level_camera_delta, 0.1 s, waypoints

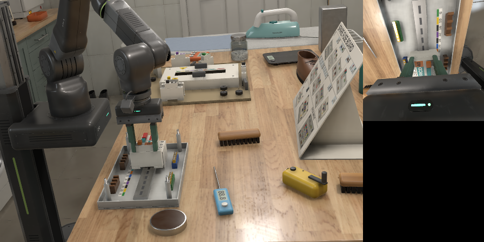R -144 517 1105, 0 100 0, -100 0 9, 44. Base. Camera 1460, -4 38 92, 100 10 0

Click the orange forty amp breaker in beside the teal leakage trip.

R500502502500500500490 B501501500
